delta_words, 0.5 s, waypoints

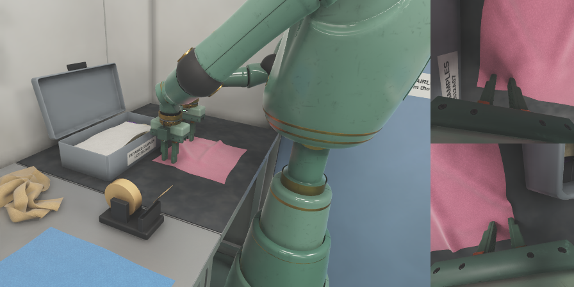R -64 441 991, 1 100 0, -93 1 36, 24. L -105 441 819, 0 100 1, 91 0 -41, 23. Base. Camera 455, 4 42 91, 100 -9 0

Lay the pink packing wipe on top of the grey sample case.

R down 1 tipaway 0 open 1 L left 5 down 2 near 8 ccw 3 close 1 B500500500
